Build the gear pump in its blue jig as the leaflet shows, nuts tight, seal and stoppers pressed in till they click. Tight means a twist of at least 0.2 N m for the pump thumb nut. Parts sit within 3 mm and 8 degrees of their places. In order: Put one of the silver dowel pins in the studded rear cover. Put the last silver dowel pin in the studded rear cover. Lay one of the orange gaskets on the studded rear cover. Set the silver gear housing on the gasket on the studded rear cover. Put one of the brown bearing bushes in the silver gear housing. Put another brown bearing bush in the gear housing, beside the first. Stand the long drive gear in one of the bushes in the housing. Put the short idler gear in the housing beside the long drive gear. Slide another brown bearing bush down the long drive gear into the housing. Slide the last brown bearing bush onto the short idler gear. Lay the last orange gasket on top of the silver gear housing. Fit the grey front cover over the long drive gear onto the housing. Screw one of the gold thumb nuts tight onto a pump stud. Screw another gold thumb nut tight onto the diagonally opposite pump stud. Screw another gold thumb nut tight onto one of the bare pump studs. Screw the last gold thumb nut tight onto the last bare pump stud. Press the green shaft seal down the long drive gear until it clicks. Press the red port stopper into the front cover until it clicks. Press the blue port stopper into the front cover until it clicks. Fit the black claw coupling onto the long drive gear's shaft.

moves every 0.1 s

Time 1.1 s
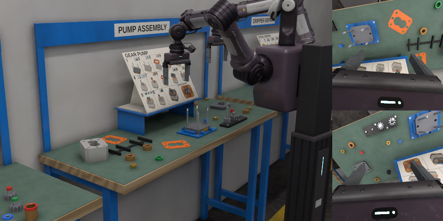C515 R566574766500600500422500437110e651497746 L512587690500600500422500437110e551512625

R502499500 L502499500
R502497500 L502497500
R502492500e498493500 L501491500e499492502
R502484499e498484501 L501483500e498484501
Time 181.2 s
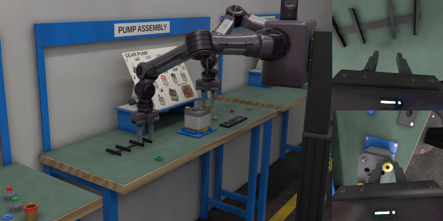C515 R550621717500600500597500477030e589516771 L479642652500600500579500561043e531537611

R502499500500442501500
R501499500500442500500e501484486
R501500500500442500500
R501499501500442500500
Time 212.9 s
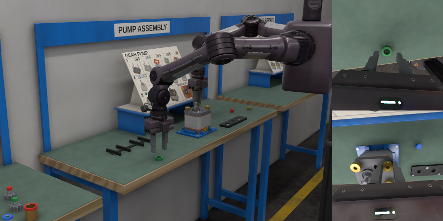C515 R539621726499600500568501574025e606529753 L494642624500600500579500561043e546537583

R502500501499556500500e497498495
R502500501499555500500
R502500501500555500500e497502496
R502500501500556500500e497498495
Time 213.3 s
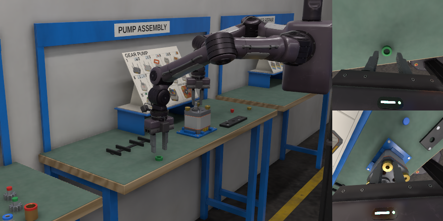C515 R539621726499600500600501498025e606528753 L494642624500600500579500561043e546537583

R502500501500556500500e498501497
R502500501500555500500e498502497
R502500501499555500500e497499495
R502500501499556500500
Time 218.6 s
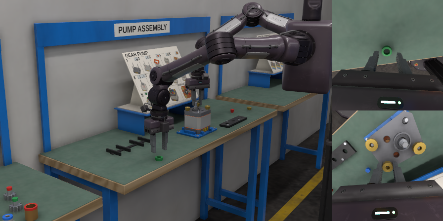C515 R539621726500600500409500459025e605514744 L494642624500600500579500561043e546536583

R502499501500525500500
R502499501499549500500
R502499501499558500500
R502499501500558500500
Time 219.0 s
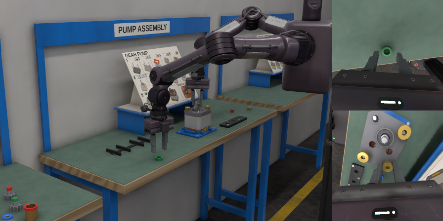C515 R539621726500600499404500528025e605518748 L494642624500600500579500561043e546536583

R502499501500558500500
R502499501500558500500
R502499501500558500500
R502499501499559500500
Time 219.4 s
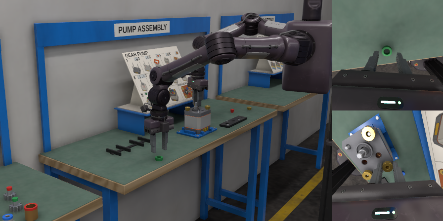C515 R539621726500600500460500592025e605525752 L494642624500600500579500561043e546536583

R502499501499559500500
R502499501499558500500e498507499
R502499500499558500500e497499495
R502499500499558499500e497500495
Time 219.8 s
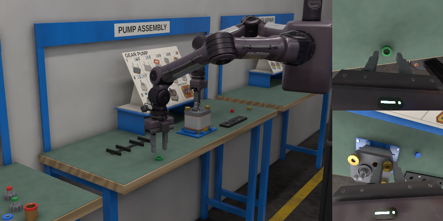C515 R539621726499600500546501589025e605528753 L494642624500600500579500561043e546537583

R502499500499559499500e497502496
R502499501500559500500e498501497
R502499501500558500500e498502497
R502499501500558500500e498501497
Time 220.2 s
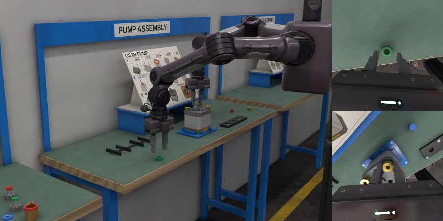C515 R539621726499600500598501521025e605529753 L494642624500600500579500561043e546537583

R502499501500558500500e497501496
R502499501499559500500e497504497
R502499501500558500500e497502496
R502499501500558499500e497500495
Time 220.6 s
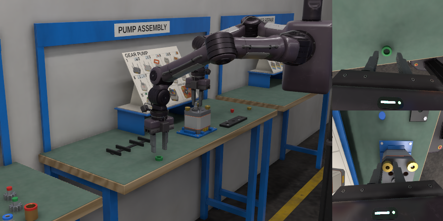C515 R539621726499600500578501438025e605529753 L494642624500600500579500561043e546537583

R502499501499558500500e497501496
R502499501499559500500e497501496
R502499501499559499500e497500495
R502499501499558499500e497503496
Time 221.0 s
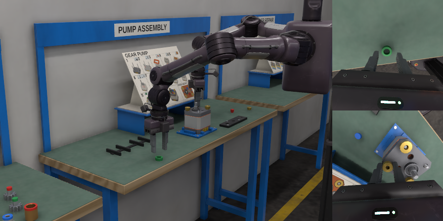C515 R539621726500600500501500400025e605528753 L494642624500600500579500561043e546537583

R502499501500558500500
R502499501500555500510
R502499501500534500505
R502499501500512500500
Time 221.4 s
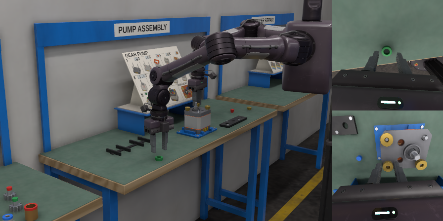C515 R539621727500600500441500419035e605532754 L494642624500600500579500561043e546537583

hold
R502500499
hold
R502500500500495500500
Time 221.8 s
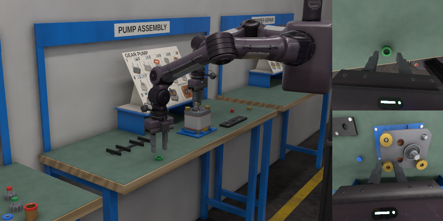C515 R539621727500600500442500419030e605533754 L494642624500600500579500561043e546537583

R502499500500475500500e498492495
R502498500500454501500
R501498500500444501500
R502499501500442500500e498486492
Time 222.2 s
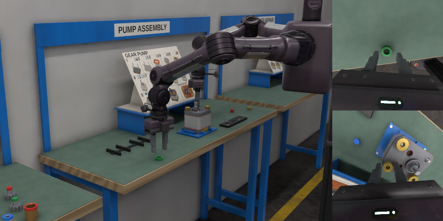C515 R539621726500600500506500400030e605528753 L494642624500600500579500561043e546537583

R502499500500441500500
R501499500500441501500
R501499500500442501500
R502499501500442500500e497485487
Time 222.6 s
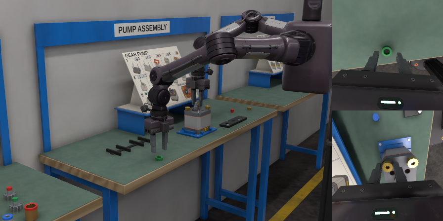C515 R539621726500600499581500442030e605522750 L494642624500600500579500561043e546537583

R502499501501442500500
R502498500500442501500e498494493
R502499500500442501500e499502499
R501500501500442501500e498504499
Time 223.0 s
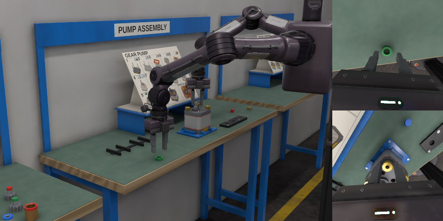C515 R539621726499600500596501526030e605518748 L494642624500600500579500561043e546537583

R502500501500441500500e497503497
R502499500500442500500e498501497
R502499500500442501500e498501497
R501499500500441501500e498502498
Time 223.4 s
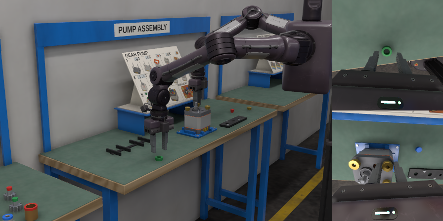C515 R539621726500600499541501591030e605517747 L494642624500600500579500561043e546537583

R502499501500442501500e497504498
R502499501500442501500e497503497
R502500500500442500500e497503496
R501499500500441500500e497502496
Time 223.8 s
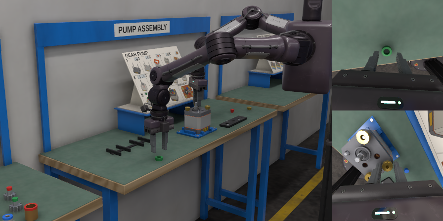C515 R539621727500600499455501589030e605518747 L494642624500600500579500561043e546537583

R501499500500441501500e498501497
R502499500500442501500e498502498
R503499501500442500500e498504498
R502499501500442500500e497504497
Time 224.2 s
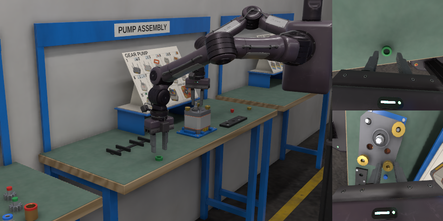C515 R539621727500600499402500522030e605518747 L494642624500600500579500561043e546537583

R501500500500442501500
R501500500500446501470
R502499501500466500500
R502499500500488500500
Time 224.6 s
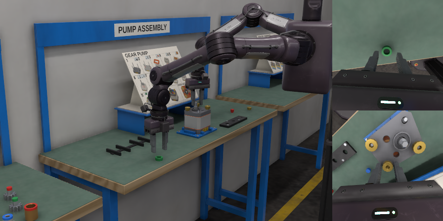C515 R539621726500600499408500460029e605514745 L494642624500600500579500561043e546537583

R502499500
hold
hold
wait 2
R502499501500524500500
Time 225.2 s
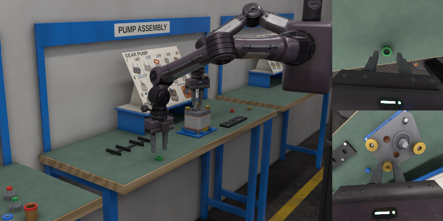C515 R539621726500600499409500460025e605514745 L494642624500600500579500561043e546537583

R502499501500549500500
R502499501500558500500
R502499501500558500500
R502499501500558500500
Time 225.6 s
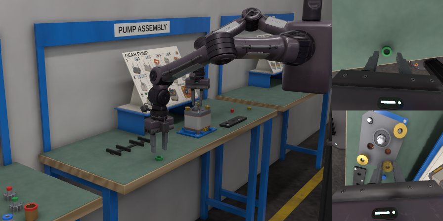C515 R539621726500600500407500538025e605521749 L494642624500600500579500561043e546537583

R502499501500559500500
R502499501500559500500
R502499501500558501500
R502499501500558501500e498512501
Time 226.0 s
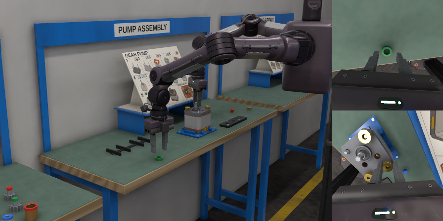C515 R539621726499600500471500596025e605527753 L494642624500600500579500561043e546537583

R502499501500558500500e498505498
R502499501500558500500e497502496
R502499501500558500500e497499495
R502499501500559500500e497499495
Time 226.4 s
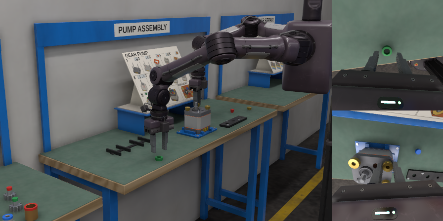C515 R539621726499600500555500583025e605528753 L494642624500600500579500561043e546537583

R502499501500559500500e498502497
R502500501500558500500e498502497
R502500501500558500500e498502497
R502500501500558500500e498502497
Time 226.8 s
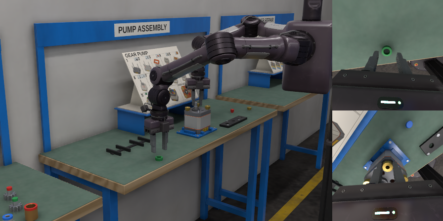C515 R539621727500600501600500510025e605529752 L494642624500600500579500561043e546537583

R502500501500558500500e498499496
R502500501500558500500e498499496
R502500501500558500500e498502497
R502500501500559500500e498502497
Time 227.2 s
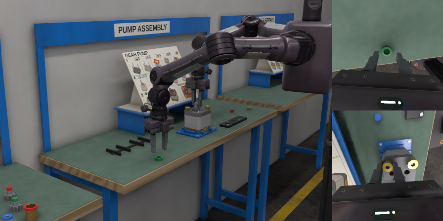C515 R539621726500600500571500429025e605528752 L494642624500600500579500561043e546537583

R502500501500559500500e498501497
R502500501500558500500e498501497
R502500501500558500500e498501497
R502500501500558500500
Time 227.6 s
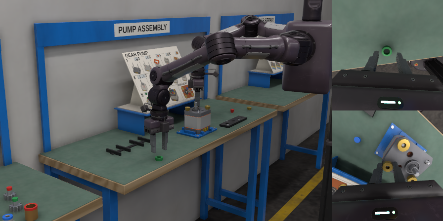C515 R539621726500600500489500401025e605528752 L494642624500600500579500561043e546537583

R502500501500554500510e499510501
R502500501500534500505
R502499501500512500500
hold
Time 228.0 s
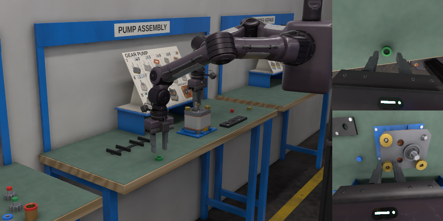C515 R539621727500600500441500419033e605531753 L494642624500600500579500561043e546537583

R502500500500496500500
R502500500500475500500
R502499499500453500500
R501498499500443501500e497486491
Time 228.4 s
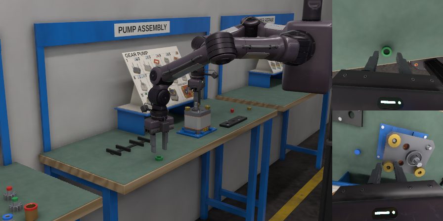C515 R539621727501600500474500404030e605529752 L494642624500600500579500561043e546537583

R501499500500442501500
R502499501500442500500
R502499501500442500500e497486489
R502499500500441500500
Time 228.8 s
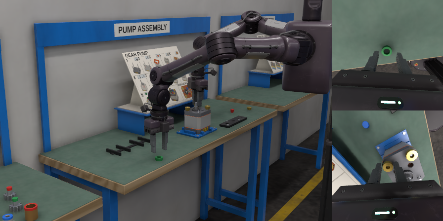C515 R539621727500600500558500418030e605522749 L494642624500600500579500561043e546537583

R502499500500441500500
R502499501500442500500e498498495
R502499500500442501500
R502500501500442501500e498501497
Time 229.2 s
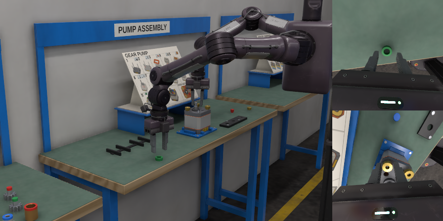C515 R539621727500600500600500494030e605518747 L494642624500600500579500561043e546537583

R501499501501442500500e498505499
R501499500500442500500e497505498
R502499500500441500500e498501497
R502499500500441500500e498501497
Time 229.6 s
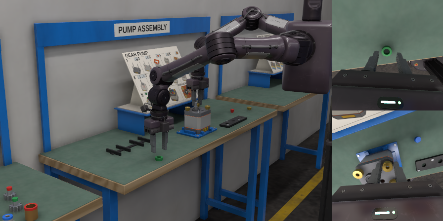C515 R539621727500600500568500573030e605518748 L494642624500600500579500561043e546537583

R502500500500442500500e499501498
R502500501500442501500e498500497
R502499501500442501500e498501497
R501499500500442500500e498501497
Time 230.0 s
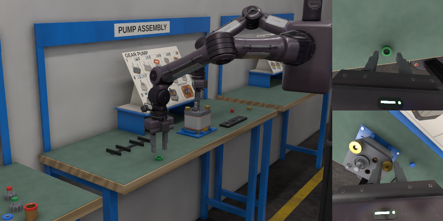C515 R539621727499600500487500599030e605517747 L494642624500600500579500561043e546537583

R502499500500442500500e497503497
R502499500500442500500e498503498
R502500501500441500500e498503498
R501499500500441500500e497504497
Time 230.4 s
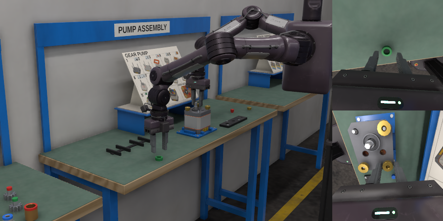C515 R539621727500600499415500552030e605517747 L494642624500600500579500561043e546537583

R502499500500442500500
R502500500500442501500e498494492
R502499501500446501470
R502499501500466500500
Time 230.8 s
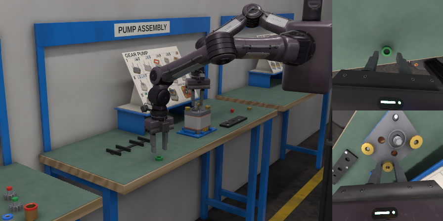C515 R539621727500600499405499469030e605514745 L494642624500600500579500561043e546537583

R502499500500488500500
hold
hold
hold
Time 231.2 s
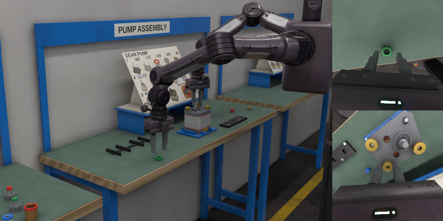C515 R539621726500600500409500459025e605514744 L494642624500600500579500561043e546537583

R502500501500525500500
R502500501500549500500
R502500501500558500500
R502500501500558500500
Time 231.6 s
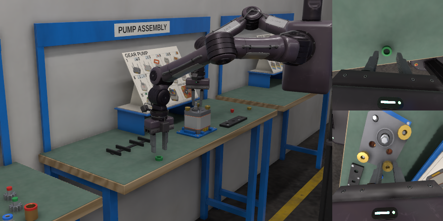C515 R539621726500600500404500527025e605518748 L494642624500600500579500561043e546537583

R502500501500558500500
R502500501500559500500
R502500501500559500500
R502500501500558500500
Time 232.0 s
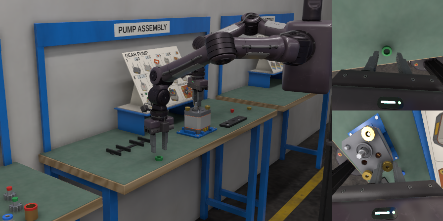C515 R539621726500600500460500592025e605525751 L494642624500600500579500561043e546537583

R502500501500558500500e499512502
R502500501500559500500e498505498
R502500501500558500500e498504498
R502500501500558500500e498504498
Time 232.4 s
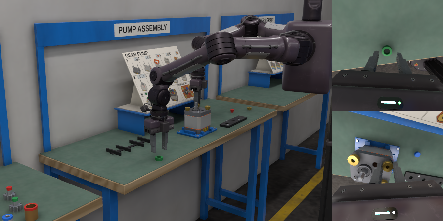C515 R539621726500600500546500589025e605528752 L494642624500600500579500561043e546537583

R502500501500558500500e498501497
R502500501500559500500e498499496
R502500501500559500500e498502497
R502500501500558500500e498502497
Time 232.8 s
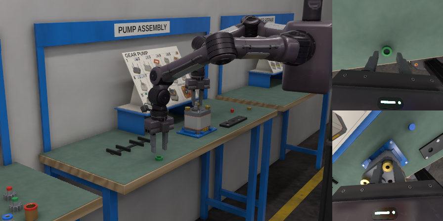C515 R539621726500600500598500520025e605528752 L494642624500600500579500561043e546537583

R502500501500558500500e497499495
R502500501500558500500
R502500501500558500500e497505497
R502500501500558500500e497499495
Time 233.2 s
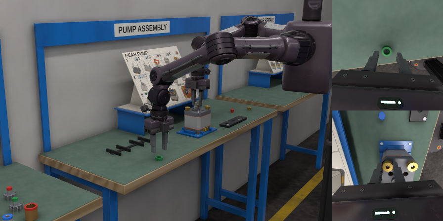C515 R539621726500600500578500437025e605529752 L494642624500600500579500561043e546537583

R502500501500558500500e497499495
R502500501500559500500e497501496
R502500501500559500500e498504498
R502500501500558500500e498504498
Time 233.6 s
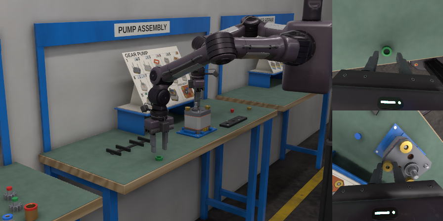C515 R539621726500600500500500400025e605529753 L494642624500600500579500561043e546537583

R502500501500558500500
R502500501500555500510
R502500501500534500506
R502500501500512500500
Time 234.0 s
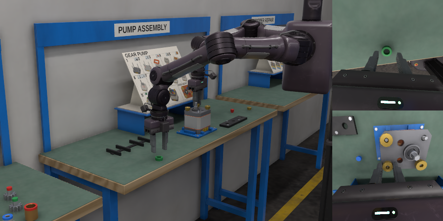C515 R539621726500600500441500419025e605532754 L494642624500600500579500561043e546537583

hold
hold
hold
R502499499499495500500
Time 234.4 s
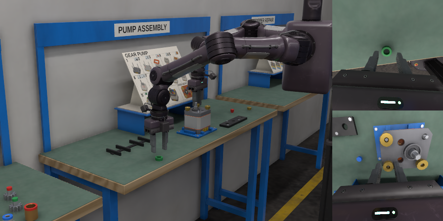C515 R539622727500600500441500419031e605533754 L494642624500600500579500561043e546537583

R502499499500475500500e498492495
R502499500500453500500
R501498500500443500500
R501499501500442500500e497488491
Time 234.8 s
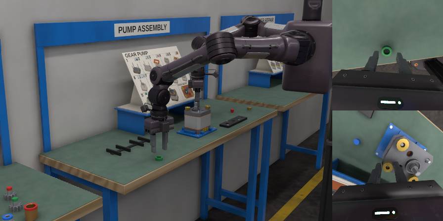C515 R539622726500600500507500400031e605529752 L494642624500600500579500561043e546536583

R502499501500442500500
R502499500500442500500e498485490
R502499500500442501500
R502499500500442501500
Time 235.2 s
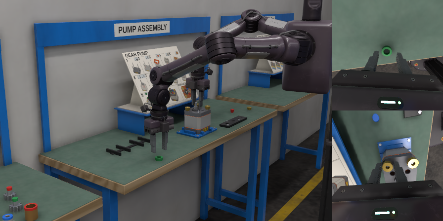C515 R539622726500600500581500442031e605522749 L494642624500600500579500561043e546536583

R502500501500442500500
R501499501500442500500e497497493
R501499500500441500500e498503497
R502500501500441500500e498504498
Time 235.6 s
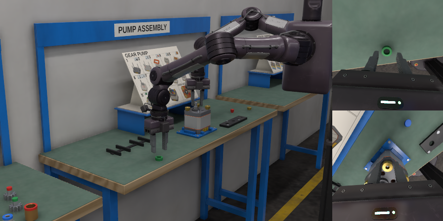C515 R539622727500600500596499527031e604519747 L494642624500600500579500561043e546537583

R502499501500442500500e498501497
R502499500500442500500e498502498
R502499500500442500500e498503498
R502500500500442500500e498501497
